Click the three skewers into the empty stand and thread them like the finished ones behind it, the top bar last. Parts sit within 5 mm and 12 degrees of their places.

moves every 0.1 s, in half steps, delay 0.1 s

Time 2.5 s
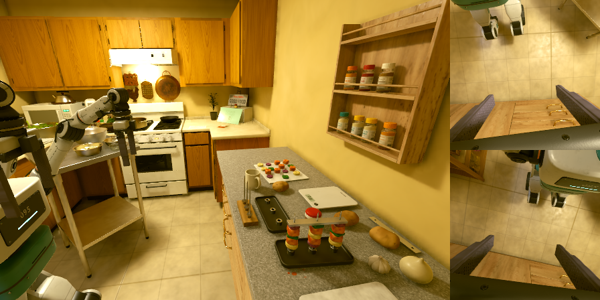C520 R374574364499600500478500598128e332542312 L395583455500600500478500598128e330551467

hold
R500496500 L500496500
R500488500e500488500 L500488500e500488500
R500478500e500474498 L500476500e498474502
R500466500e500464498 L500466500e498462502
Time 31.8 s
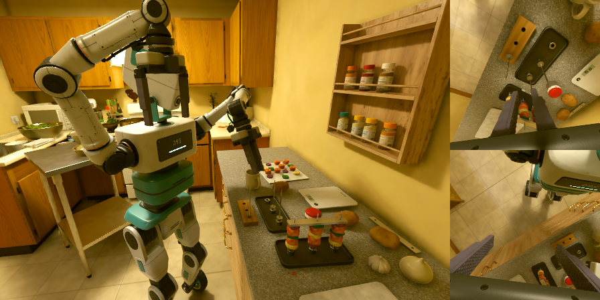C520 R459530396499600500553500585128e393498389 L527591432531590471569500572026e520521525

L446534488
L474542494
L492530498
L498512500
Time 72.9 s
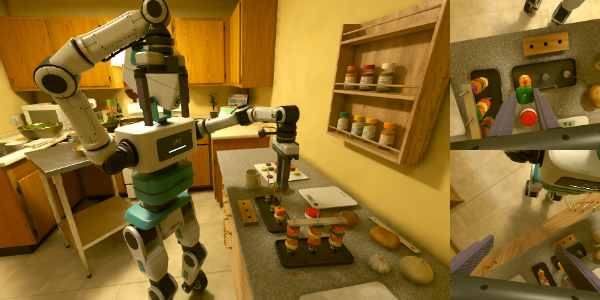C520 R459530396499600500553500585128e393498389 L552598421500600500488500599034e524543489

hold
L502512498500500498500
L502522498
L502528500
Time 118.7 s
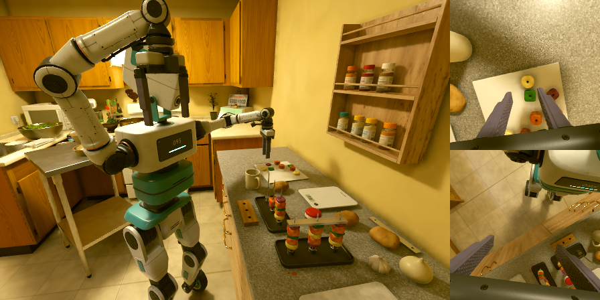C520 R459530396499600500553500585128e393498389 L561623547501600500487500599052e499571589

L498538502e494514502
L500510500
L500500500
hold
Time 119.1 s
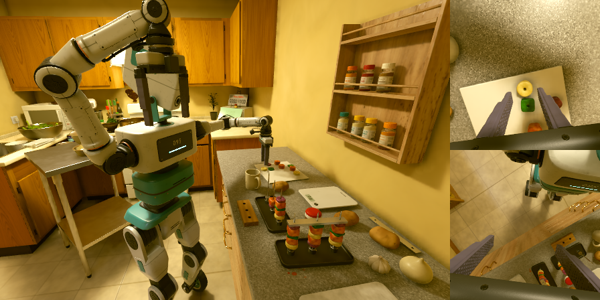C520 R459530396499600500553500585128e393498389 L560630548501600500487500599052e498573589

L500504500
L500526500500502502500
L498548498
L498550498
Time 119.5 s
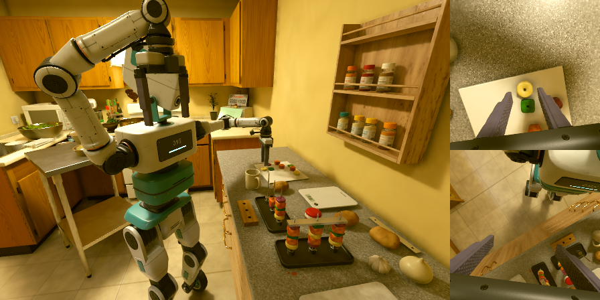C520 R459530396499600500553500585128e393498389 L560634548500600500488500599052e498573589

L500540500498500500497
L500524500
L500510500
hold
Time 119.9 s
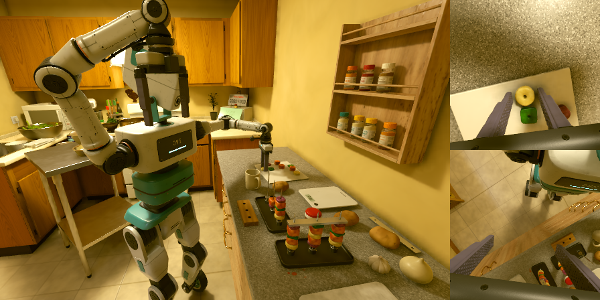C520 R459530396499600500553500585128e393498389 L560641547500600500488500599052e498573590

hold
L500500500500500500497
hold
L500500500500500500497
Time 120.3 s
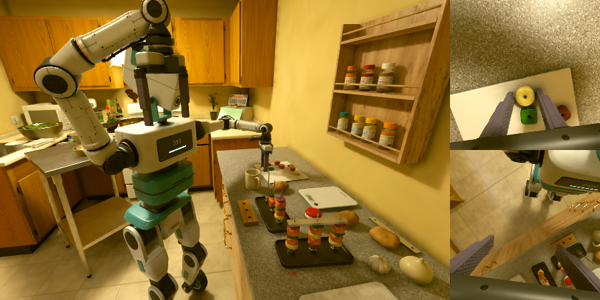C520 R459530396499600500553500585128e393498389 L560641548500600500488500599046e498573590

hold
L500500500500500500497
hold
L500500500500500500497
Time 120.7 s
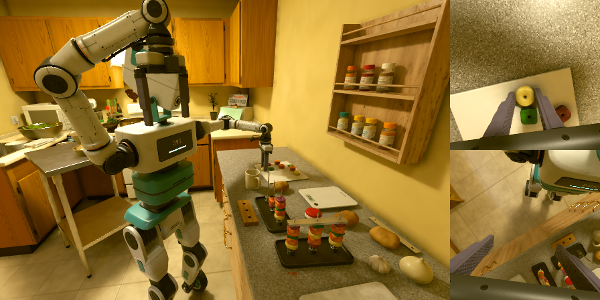C520 R459530396499600500553500585128e393498389 L560641548500600500488500599040e498573590

L500494500
L500468500
L500438498
L498414490
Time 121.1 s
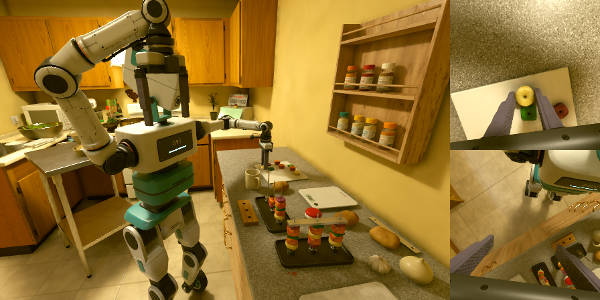C520 R459530396499600500553500585128e393498389 L560636548500600499488500599039e498573590

L498402480
L496404462
L496410444
L495424428
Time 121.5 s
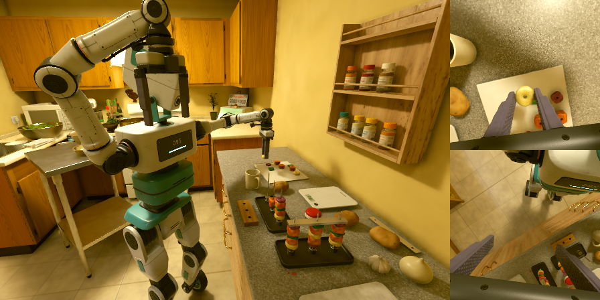C520 R459530396499600500553500585128e393498389 L559613539500600499488501599039e504567586

L493438416
L491450406e544446454
L491460400e542444450
L491468398
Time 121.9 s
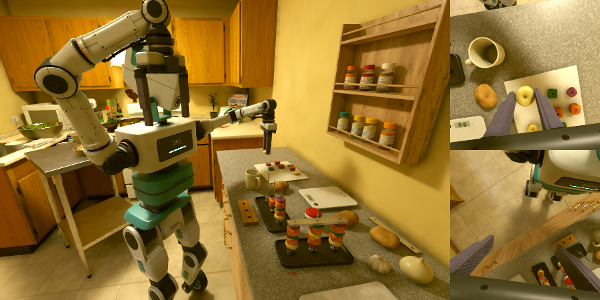C520 R459530396499600500553500585128e393498389 L557601519500600500488500599039e514556576

L491480396
L493486396
L491490394
L491492392
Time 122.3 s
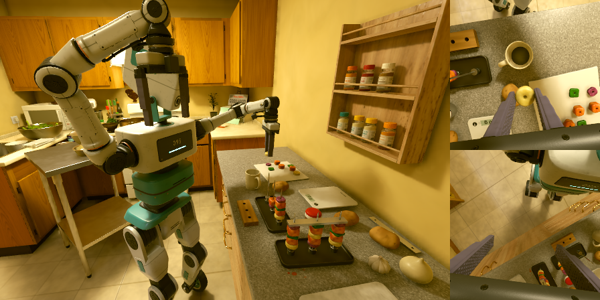C520 R459530396499600500553500585128e393498389 L555598496499600500488500599039e523547561

L491496392e529464418
L491498392
L491500394
L491500394
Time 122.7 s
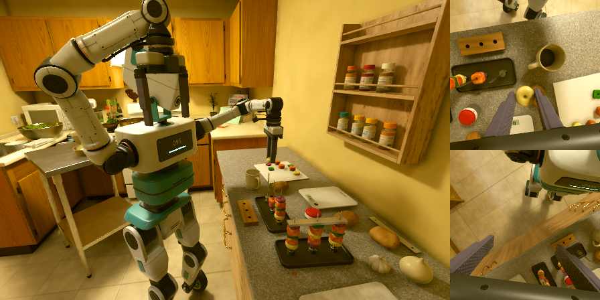C520 R459530396499600500553500585128e393498389 L553597472499600500488500599039e529541541

L493500394
L491500394e505484402
L491502396
L493504412
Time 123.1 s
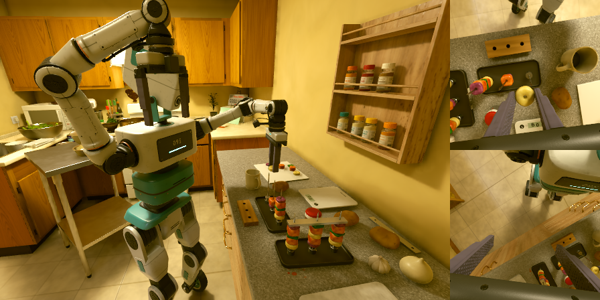C520 R459530396499600500553501585128e393498389 L551597448499600500488500599039e530538519

L494506434
L498504466
hold
hold
